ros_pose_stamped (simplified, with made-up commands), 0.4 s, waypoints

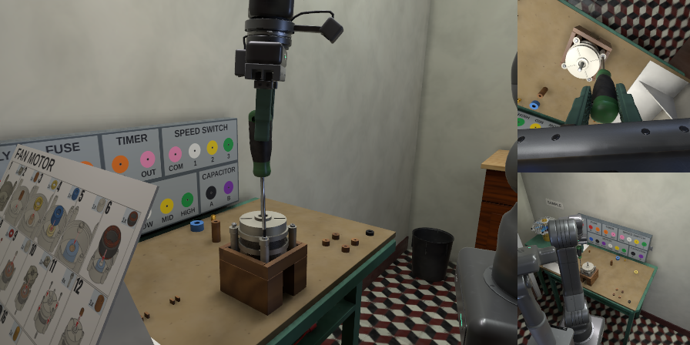R 465 117 311, 6 2 -100, -30 95 1, 32. Base. Camera 243 608 381, 41 -88 -24, -91 -42 -1
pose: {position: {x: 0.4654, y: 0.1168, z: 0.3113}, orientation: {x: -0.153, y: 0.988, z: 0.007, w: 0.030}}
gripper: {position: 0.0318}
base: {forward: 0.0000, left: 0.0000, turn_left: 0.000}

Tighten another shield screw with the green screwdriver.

pose: {position: {x: 0.4655, y: 0.1175, z: 0.3080}, orientation: {x: 0.320, y: 0.947, z: -0.006, w: 0.034}}
gripper: {position: 0.0229}
base: {forward: 0.0000, left: -0.0001, turn_left: 0.000}
